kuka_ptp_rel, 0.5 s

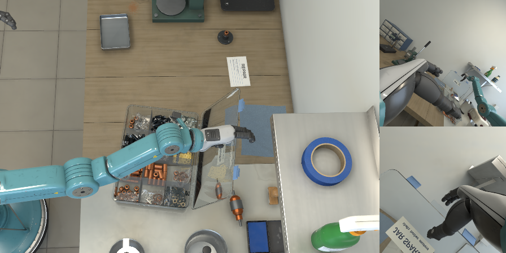R joints 77 36 1 47 -3 -50 15, 689 -661 1134, 42 -37 -83, 63 -55 56, 82, tips 15 -1 124, 22 97 125, 4 95 125. L joints 35 47 -19 127 -84 36 -121, 434 81 1165, -21 -98 -5, -97 21 -8, 96, tips 15 12 123, 21 -106 124, 4 -106 125. Torso joints 289. Camera 172 -831 2501, 31 20 -93, 67 -74 7

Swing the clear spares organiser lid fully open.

R: PTP_REL {A1 -6.46, A2 0.85, A3 2.76, A4 26.26, A5 2.19, A6 -22.23, A7 -0.46}
R: GRIP(83.6)
R: SET_index({index_x -0.5, index_y -1.4, index_z 0.3})
